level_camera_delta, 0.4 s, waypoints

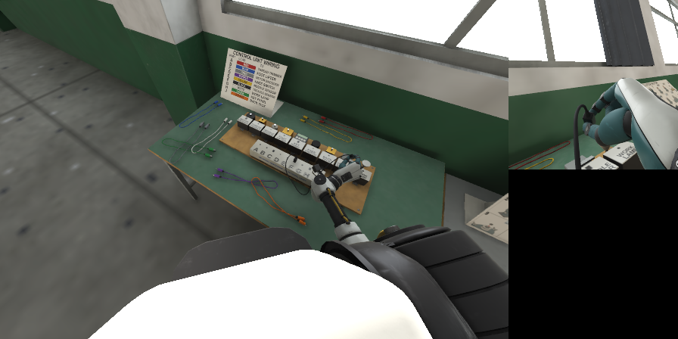R 429 605 446, 47 25 84, 70 -68 -19, 2, tips 15 36 124, 16 60 125, 6 45 62, -10 43 56, -22 42 51. Base. Head -12 57. Camera 762, 0 84 54, 100 0 0

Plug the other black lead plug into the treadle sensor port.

R508516501499523527498t502515495i502487496m500500500r500500500l500500500 B500500500
